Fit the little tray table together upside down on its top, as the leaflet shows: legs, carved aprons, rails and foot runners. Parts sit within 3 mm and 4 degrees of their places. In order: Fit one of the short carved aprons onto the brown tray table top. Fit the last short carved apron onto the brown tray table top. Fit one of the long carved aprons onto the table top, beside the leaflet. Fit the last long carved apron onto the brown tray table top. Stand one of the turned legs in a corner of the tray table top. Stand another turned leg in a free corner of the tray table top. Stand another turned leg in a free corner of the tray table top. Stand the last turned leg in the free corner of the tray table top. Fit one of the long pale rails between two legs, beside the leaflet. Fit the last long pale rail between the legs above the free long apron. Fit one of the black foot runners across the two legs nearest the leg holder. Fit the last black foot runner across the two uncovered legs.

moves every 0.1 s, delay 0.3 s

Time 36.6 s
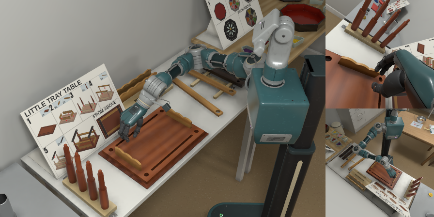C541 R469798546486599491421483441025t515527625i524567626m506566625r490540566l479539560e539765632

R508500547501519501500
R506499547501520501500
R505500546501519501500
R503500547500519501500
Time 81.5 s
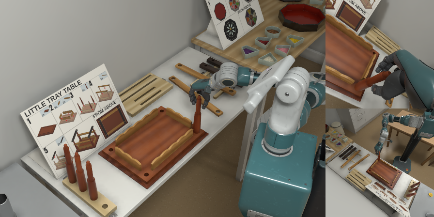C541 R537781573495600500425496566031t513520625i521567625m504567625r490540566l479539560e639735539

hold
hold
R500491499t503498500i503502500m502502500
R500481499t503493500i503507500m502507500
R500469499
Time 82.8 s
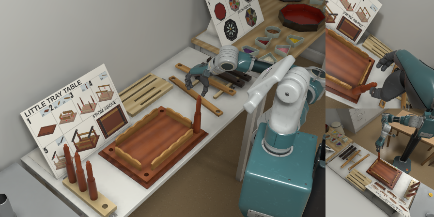C541 R532760569495600500425496566049t515515625i524579626m506579625r490540566l479539560e633732544

R457500461
R458499462500500500500
R459499462
R458499462500500500500e440469506
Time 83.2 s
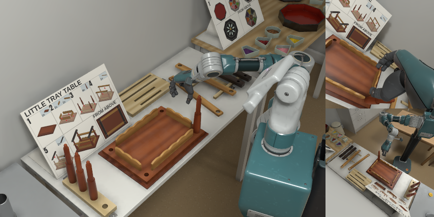C541 R516759556496600500425497566049t515515625i524579626m506579625r490540566l479539560e618721554

R458499461
R458498462500500500500
R459500461
R459500462e442481487
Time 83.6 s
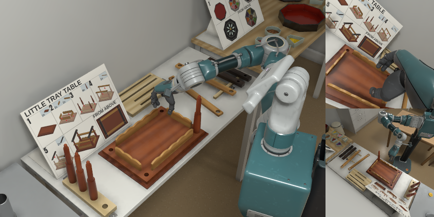C541 R498759541497600500425498566049t515515625i524579626m506579625r490540566l479539560e594708560

R459499461500500499500
R458498462
R458500461
R459500462
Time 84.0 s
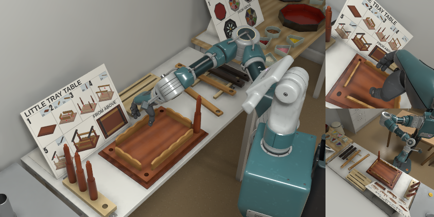C541 R481759526498600500425498566049t515515625i524579626m506579625r490540566l479539560e568699557

R459499462e453496471
R459499462e456496468
R459499462500499500500e458498465
R462499464
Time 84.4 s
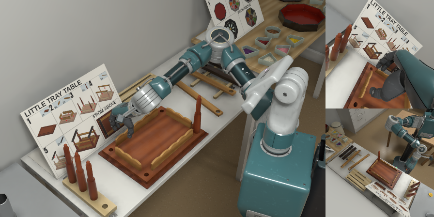C541 R463759510499600500425499566049t515515625i524579626m506579625r490540566l479539560e545695547

R465499468500500500500
R472504473
R478508479
R487511487
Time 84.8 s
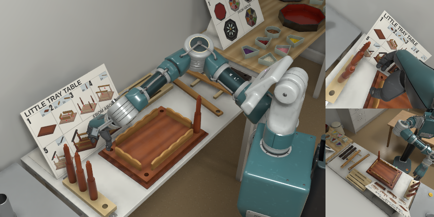C541 R446759496500600500424500566049t515515625i524579626m506579625r490540566l479539560e527694533

R495512494
R500508498
hold
hold
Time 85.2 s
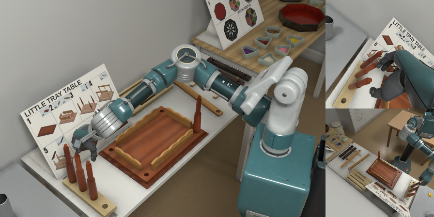C541 R436762487500600500425500566049t515515625i524579626m506579625r490540566l479539560e518697524

R501506498t500504500i500497500m500497500
R501513498t500506500i500495500m500495500e497505498
R501519498500500499500t500506500i500495500m500495500e496507497
R501520498t500501500i500499500m500499500
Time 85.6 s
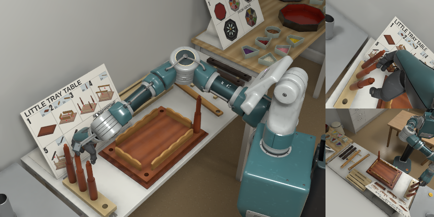C541 R436764487499600500425500566049t515515625i524579626m506579625r490540566l479539560e518699523

R501524498t500505499i500497499m500498499r500500499l500500499
R501526499t500501500i500498500m500498500l501500500
R501523499t500506499i500497500m500497500l500500499
R501517499t501512497i499494499m500494499r500500497l500500498
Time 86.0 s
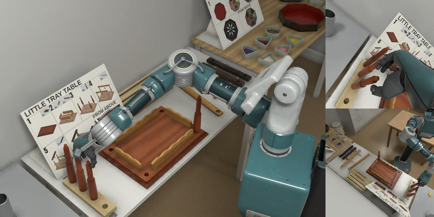C541 R436771487500600500425500566039t515520625i524574626m506575625r490540566l479539560e517701523

R501508499t500498500i501500500m500499500r500500501l500500501
Ri500502500r500500501l500500501
Rm500503501
hold
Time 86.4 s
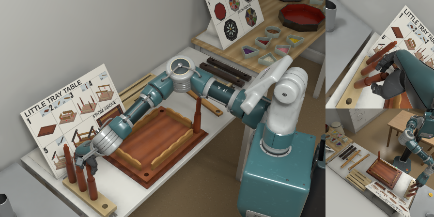C541 R436780487500600500425500566029t516527623i523570625m506571625r490540565l479539559e515707522

Rt501507500i498496500m498496501
Rt500508501m498496501
Rt500509501m498496501
Rt500507500i500496500m499495500
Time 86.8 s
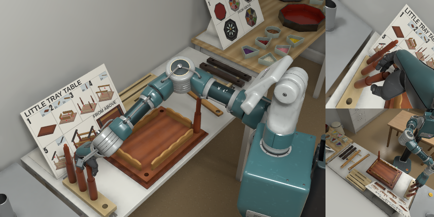C541 R436781487500600500425500566036t515521624i523572625m506572625r490540566l478539560e515707522

Rm500495500
Ri500496500m500494499
Ri499496500m500495499
Ri499496500
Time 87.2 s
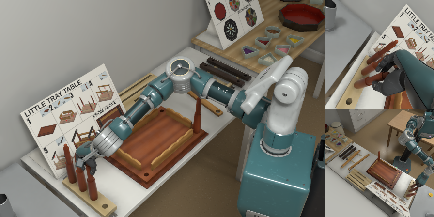C541 R436781487500600500425500566021t516531625i522568625m504567626r490540566l478539560e515707522

Rt500502500i500496500m501495499
Rt500504499i500496500m501494499
Rt500506499i500496500m501494499
Rt500508498i500496500m500494498
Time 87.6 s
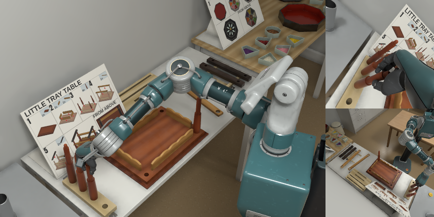C541 R436781487500600500425500566015t516532625i521563625m504562626r490540566l478539560e515707522

Rt500509497i499495499m500495497
Rt499510497i499495499m500497498
R501497498
R501492499
